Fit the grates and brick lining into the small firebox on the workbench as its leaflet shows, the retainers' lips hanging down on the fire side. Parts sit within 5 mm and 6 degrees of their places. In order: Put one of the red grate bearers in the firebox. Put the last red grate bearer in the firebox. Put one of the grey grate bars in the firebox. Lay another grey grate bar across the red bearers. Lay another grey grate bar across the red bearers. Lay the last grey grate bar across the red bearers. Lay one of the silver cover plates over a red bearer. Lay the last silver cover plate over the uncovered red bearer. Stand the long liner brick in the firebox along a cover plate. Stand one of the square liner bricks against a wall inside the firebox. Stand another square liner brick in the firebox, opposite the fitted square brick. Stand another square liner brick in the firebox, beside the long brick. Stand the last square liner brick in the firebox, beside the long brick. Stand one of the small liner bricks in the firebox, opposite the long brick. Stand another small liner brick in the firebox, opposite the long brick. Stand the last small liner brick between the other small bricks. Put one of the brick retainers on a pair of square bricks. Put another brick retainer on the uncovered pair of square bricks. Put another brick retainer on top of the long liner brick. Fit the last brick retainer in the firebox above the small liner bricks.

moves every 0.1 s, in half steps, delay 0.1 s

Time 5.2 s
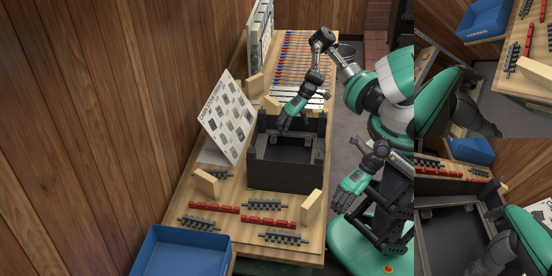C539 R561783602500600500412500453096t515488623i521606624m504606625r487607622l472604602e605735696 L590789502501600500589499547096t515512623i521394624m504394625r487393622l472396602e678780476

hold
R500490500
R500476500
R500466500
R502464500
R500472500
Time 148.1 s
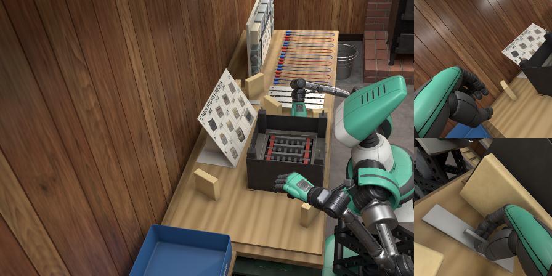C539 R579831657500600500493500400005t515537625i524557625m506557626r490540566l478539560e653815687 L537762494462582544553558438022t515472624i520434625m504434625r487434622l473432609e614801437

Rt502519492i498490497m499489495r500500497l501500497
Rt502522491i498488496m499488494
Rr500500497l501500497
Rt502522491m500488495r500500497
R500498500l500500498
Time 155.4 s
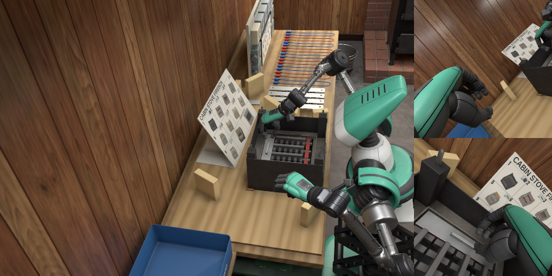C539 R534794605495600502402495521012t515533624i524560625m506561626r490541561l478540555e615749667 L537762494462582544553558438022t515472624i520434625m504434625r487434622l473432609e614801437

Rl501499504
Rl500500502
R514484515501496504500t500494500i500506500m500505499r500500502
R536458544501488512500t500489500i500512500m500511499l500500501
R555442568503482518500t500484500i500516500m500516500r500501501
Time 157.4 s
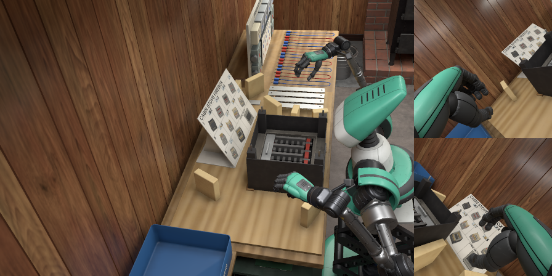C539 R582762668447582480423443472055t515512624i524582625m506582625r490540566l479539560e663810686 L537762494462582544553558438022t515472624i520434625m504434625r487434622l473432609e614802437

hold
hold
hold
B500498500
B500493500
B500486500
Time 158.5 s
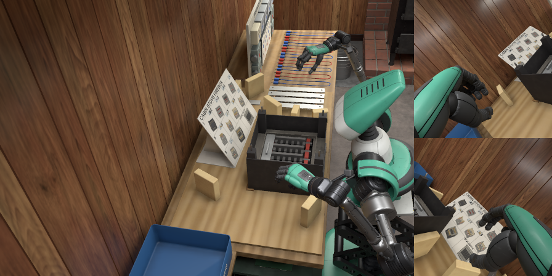C539 R585761681446582480423443471055t515512624i524582625m506582625r490540566l479539560e666810699 L540762506462582544553558438022t515472624i520434625m504434625r487434622l473432609e617802450

B500447500
B499443500
B499440500
B500438500
B500438500
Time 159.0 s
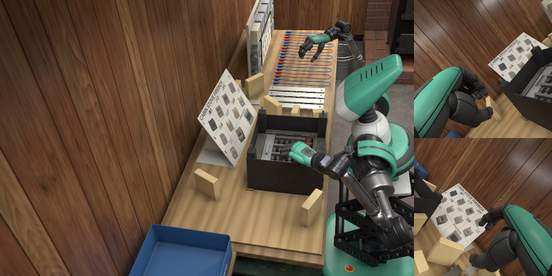C539 R593762708446582480423443471055t515512624i524582625m506582625r490540566l479539560e673810726 L547762534462582544553558438022t515472624i520434625m504434625r487434622l473432609e625802477

B500438500
B500438500
B500440500
B499444500
B499448500
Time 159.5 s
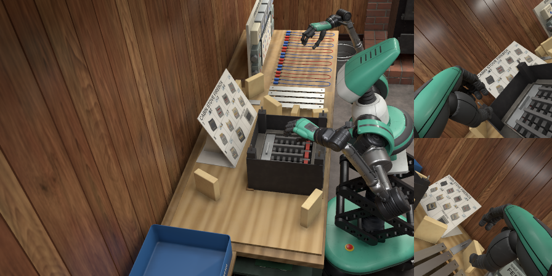C539 R601762740446582480423443471055t515512624i524582625m506582625r490540566l479539560e682810757 L556762566462582544553558438022t515472624i520434625m504434625r487434622l473432609e633802509

B500453500
B500458500
B500464500
B500471500
B500479500
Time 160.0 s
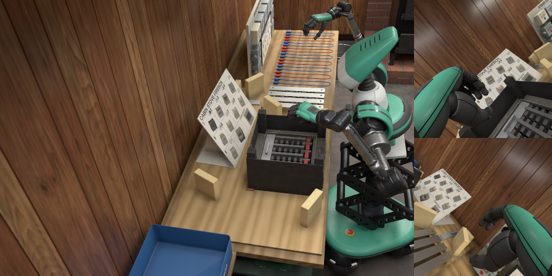C539 R607762764446582479423443471055t515512624i524582625m506582625r490540566l479539560e688810781 L562762589462582543553558438022t515472624i520434625m504434625r487434622l473432609e639802532

B500487500
hold
hold
hold
hold
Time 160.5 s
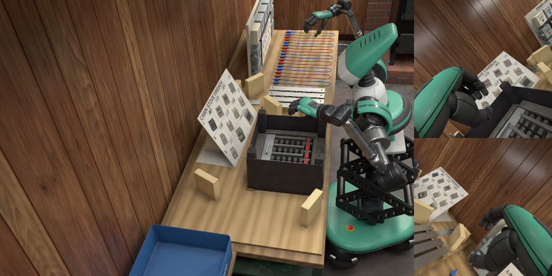C539 R609762769446582480423443471055t515512624i524582625m506582625r490540566l479539560e689811786 L563762594462582544553558438022t515472624i520434625m504434625r487434622l473432609e640802538

hold
R484494496
R465486486
R447478479
R435472473
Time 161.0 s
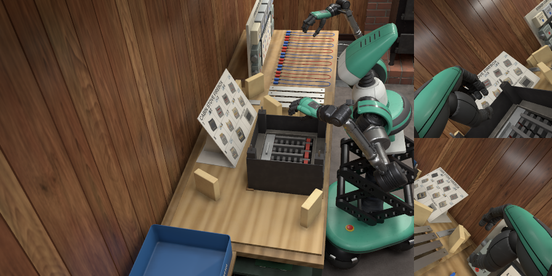C539 R605760768446582480423443471055t515512624i524582625m506582625r490540566l479539560e688808787 L563762594462582544553558438022t515472624i520434625m504434625r487434622l473432609e640802538

R431468472
R433470472
R444476475
R458482482
R477490491
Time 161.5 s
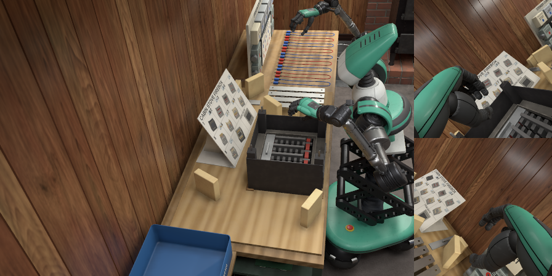C539 R589753761447582480423443471055t515512624i524582625m506582625r490540566l479539560e683793789 L563762594462582544553558438022t515472624i520434625m504434625r487434622l473432609e640802537

hold
hold
hold
hold
hold
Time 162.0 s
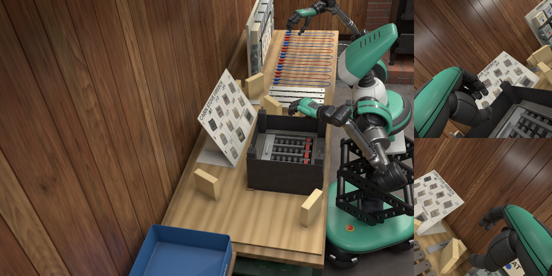C539 R586752760446582480423443471055t515512624i524582625m506582625r490540566l479539560e682790789 L563762594462582544553558438022t515472624i520434625m504434625r487434622l473432609e640802537

hold
R499498496
R497498490502498499500
R494500485502496499500
R493500479502494499500
R490500476502492499500
R490500476504492499500
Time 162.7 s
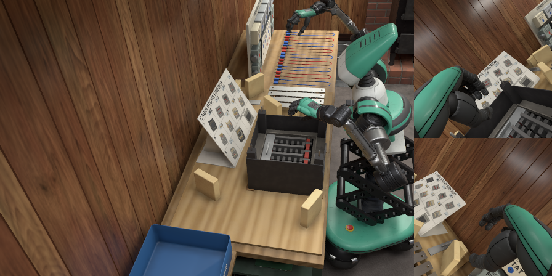C539 R585752757447582479424443469055t515512624i524582625m506582625r490540566l479539560e681789789 L563762594462582544553558438022t515472624i520434625m504434625r487434622l473432609e640802537

R490500476504492499500e497478497
R492498475503494497500e505474495
R494498479504496499500e514470492
R496502486504496499500e516470490
Re520472489
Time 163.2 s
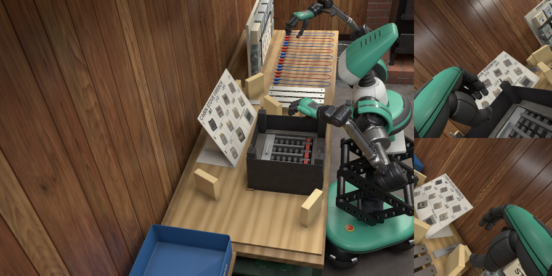C539 R582752750450584479425446461055t515512624i524582625m506582625r490540566l479539560e682781788 L563762594462582544553558438022t515472624i520434625m504434625r487434622l473432609e641802537

R501500502501502498500e520474489
R503500510500504500500e524482490
R506500515498506501500e528484489
R509500520498506501500e530488488
R510498524496506501500e530492488
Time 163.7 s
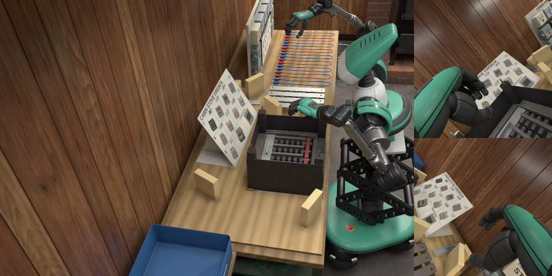C539 R582752751450584480424446463055t515512624i524582625m506582625r490540566l479539560e687777786 L563762594462582544553558438022t515472624i520434625m504434625r487434622l473432609e641802537

R509498527497508503500e530496488
R511498526497508503500e528496489
R510500522496506501500e524498490
R509498518496506501500e519502493
R505500513e513502495
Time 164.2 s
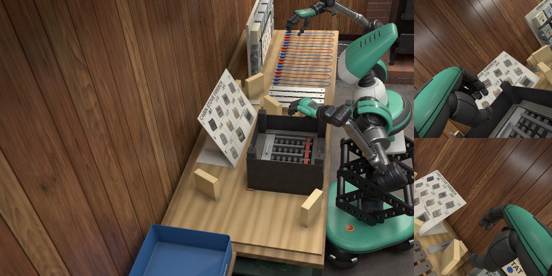C539 R585752758447583480424444469055t515512624i524582625m506582625r490540566l479539560e695776783 L563762594462582544553558438022t515472624i520434625m504434625r487434622l473432609e641802537

R504498507498502501500e508502498
Re504500499
hold
hold
hold
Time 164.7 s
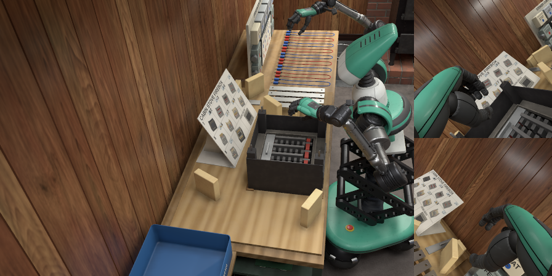C539 R586752759446582480423443472055t515512624i524582625m506582625r490540566l479539560e696776782 L563762594462582544553558438022t515472624i520434625m504434625r487434622l473432609e641802537

R482510494501498498500
R464520487502496493500
R444530482503494489500
R430534477505494486500
R418542472506492484500
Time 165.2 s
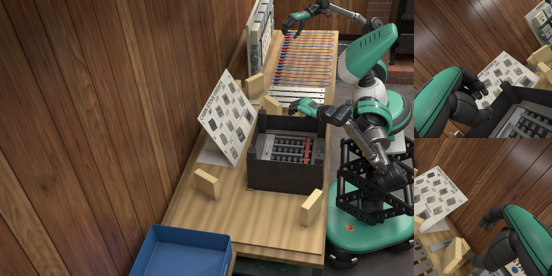C539 R577756757452586480421448468055t515512624i524582625m506582625r490540566l479539560e692772782 L563762594462582544553558438022t515472624i520434625m504434625r487434622l473432609e641802537

R411546467506492484500e426436486
R407550466504490483500e411454490
R407550468504490483500e400466491
R407550468506492484500e396478490
R407550466506492484500e393484484
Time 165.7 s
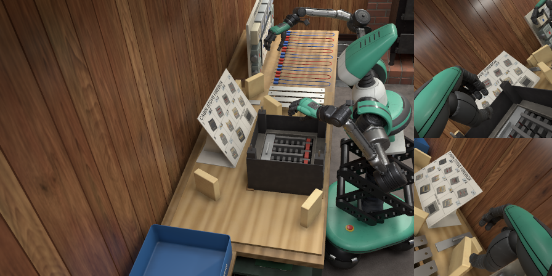C539 R554769748470593481416464459055t515512624i524582625m506582625r490540566l479539560e671757779 L563762594462582544553558438022t515472624i520434625m504434625r487434622l473432609e640802537

R409552466506492484500e387496480
R409552466506492484500e386510476
R409556468506492484500e383524472
R413554469507492486500e388532467
R428550475505492488500e407536466
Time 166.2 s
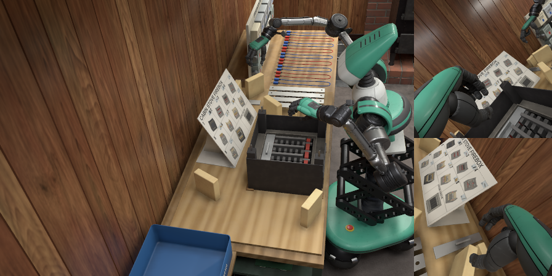C539 R529785739488598485416482449055t515512624i524582625m506582625r490540566l479539560e635759771 L563762594462582544553558438022t515472624i520434625m504434625r487434622l473432609e641801537

R443544480506494490500e426534468
R452536481506496492500e431546472
R464528480505496495500e438570485
R480522493e456576497 Le498502499
R493508504500502500500e481542505
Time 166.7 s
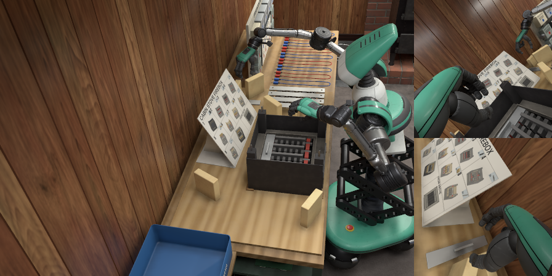C539 R518794734496599489417491445055t515512624i524582625m506582625r490540566l479539560e619769765 L563762594462582544553558438022t515472624i520434625m504434625r487434622l473432609e641802537

Re496514501
R502494499
hold
hold
hold
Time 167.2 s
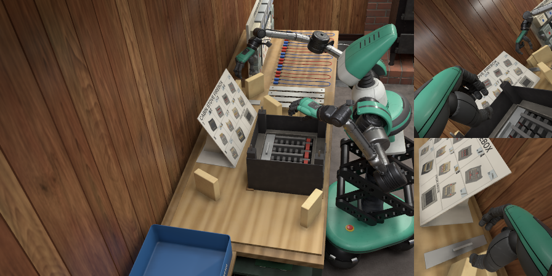C539 R518794735495599489416490446055t515512624i524582625m506582625r490540566l479539560e617775766 L563762594462582544553558438022t515472624i520434625m504434625r487434622l473432609e640802538

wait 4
R502498499
hold
hold
R500498500
hold
R502498499
R516490504499500502500
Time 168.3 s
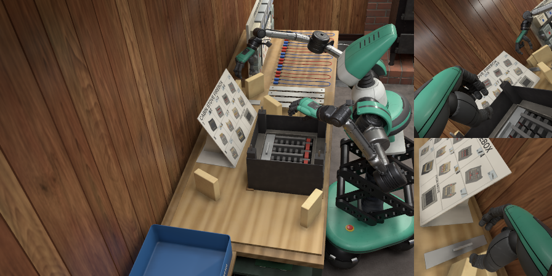C539 R518794735495599489417490446055t515512624i524582625m506582625r490540566l479539560e617775766 L563762594462582544553558438022t515472624i520434625m504434625r487434622l473432609e640802538

R532480512497502505500e539490531
R551468520494506510500e562486548
R566458524493506512500
R578454529493508514500
R583448532492508517500
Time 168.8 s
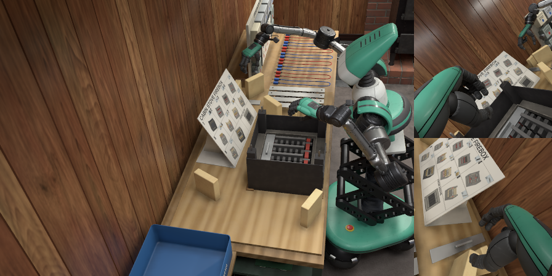C539 R527788738489598486416483449055t515512624i524582625m506582625r490540566l479539560e629773775 L563762594462582544553558438022t515472624i520434625m504434625r487434622l473432609e641801537

R587446531492508517500
R589446531492508517500
R590444530494508516500
R591444532494508516500
R589444533494508516500
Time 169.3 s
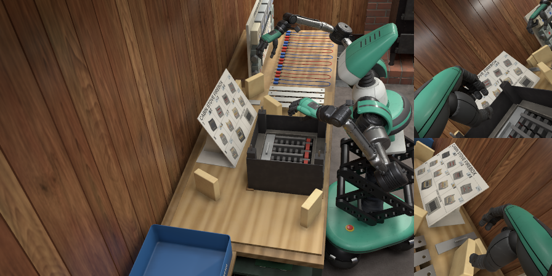C539 R549774746472594482416466457055t515512624i524582625m506582625r490540566l479539560e653776787 L563762594462582544553558438022t515472624i520434625m504434625r487434622l473432609e641801537

R587446533494508516500
R587446533494508516500
R589446531494508516500
R584448528494506516500
R575454526495506514500
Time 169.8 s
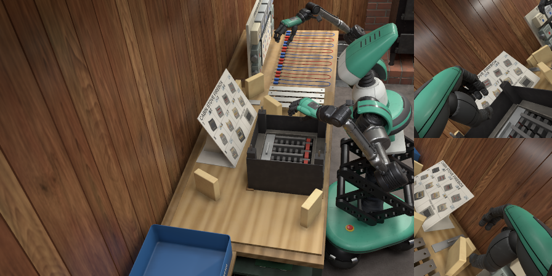C539 R572760755455587480420451466055t515512624i524582625m506582625r490540566l479539560e673784790 L563762594462582544553558438022t515472624i520434625m504434625r487434622l473432609e641801537

R557464522497506511500
R541474516498504509500
R523484509
R509494502
hold
